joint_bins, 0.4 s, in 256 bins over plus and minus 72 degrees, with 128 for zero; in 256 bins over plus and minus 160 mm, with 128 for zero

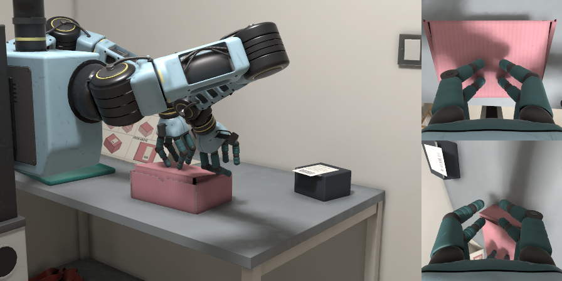R joints 115 43 -126 123 -124 63 96, 509 -158 126, 58 -5 -81, -81 6 -58, 23, tips 19 -20 132, 19 20 131, -19 20 131, -19 -20 131. L joints 112 10 -120 90 -80 62 -15, 503 1 114, 22 0 -98, -1 -100 0, 23, tips 19 20 131, 19 -19 131, -19 -20 131, -19 19 131. Torso joints 648. Base. Camera -656 -1004 485, 78 60 -20, 61 -79 0

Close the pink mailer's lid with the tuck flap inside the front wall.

114 121 127 94 111 117 133 53 128 128 128 128 128 128 128 128 128 128 128 128 126 127 126 129 125 125 131 53 128 128 128 128 128 128 128 128 128 128 128 128 127 128 128 128
